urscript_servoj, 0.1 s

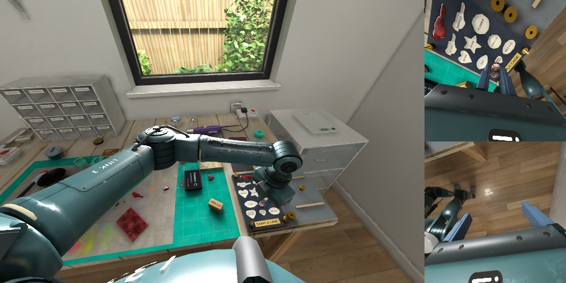R joints 108 106 -97 124 -88 102 0, 267 -460 214, -2 0 -100, 31 -95 0, 110. L joints 75 -3 -91 81 76 -89 33, 393 -99 80, -1 2 -100, -78 -62 -1, 21. Torso joints 461. Base. Head 11 40. Camera 113 16 548, 75 15 -64, 19 -98 0
servoj([1.8854, 1.8569, -1.6934, 2.1642, -1.5381, 1.7876, 0.0019]) # right
rq_move(0) # right
servoj([1.3105, -0.0526, -1.5889, 1.4184, 1.3209, -1.5504, 0.5796]) # left
rq_move(206) # left
set_torso([0.461])
set_base([0.000, 0.000, 0.0000])
set_head([0.1952, 0.6975])

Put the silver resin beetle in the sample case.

servoj([1.8840, 1.8577, -1.6955, 2.1646, -1.5392, 1.7848, 0.0015]) # right
servoj([1.3241, -0.1665, -1.6064, 1.2632, 1.3361, -1.5268, 0.2637]) # left
rq_move(219) # left
set_base([0.000, 0.000, -0.0001])
